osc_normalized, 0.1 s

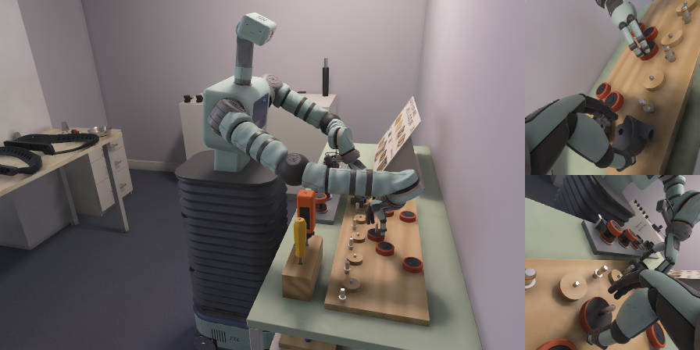R 551 -313 54, 0 1 -100, -50 87 1, 59, tips 13 4 105, 20 75 106, 5 75 106. L 494 -112 63, -1 0 -100, -91 41 0, 49, tips 13 -8 105, 20 -70 105, 5 -71 105. Base. Camera 542 -1339 661, -29 87 -40, 96 29 -5

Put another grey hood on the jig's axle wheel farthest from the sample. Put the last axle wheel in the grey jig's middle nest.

[0.001, -0.005, -0.032, 0.000, 0.000, 0.000, 0.03, 0.001, 0.023, 0.000, 0.000, -0.032, 0.000, 0.000, -0.032, 0.000, 0.002, -0.001, -0.031, 0.000, 0.000, 0.000, 0.27, 0.000, -0.026, 0.000, 0.000, 0.020, 0.000, 0.000, 0.026, 0.000, 0.000, 0.000, 0.000]
